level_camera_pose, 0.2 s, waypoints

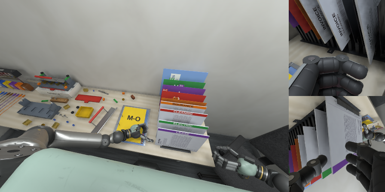R 414 626 107, -72 39 58, -68 -19 -71, 32, tips 0 -26 145, 23 23 147, 0 23 146, -23 23 147. L 31 710 283, 86 32 39, 31 27 -91, 55, tips 0 94 133, 23 22 98, 0 22 98, -23 22 98. Base. Head 10 50. Camera 796, 0 77 64, 100 0 0
R604656277428539558432481429032t500500500i500500500m500500500r500500500 L508677321586532539531527409055t500500500i500500500m500500500r500500500 B500500500 E500500

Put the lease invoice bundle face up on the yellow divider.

R608657281427542553439493421032 Lt500499501i500500501
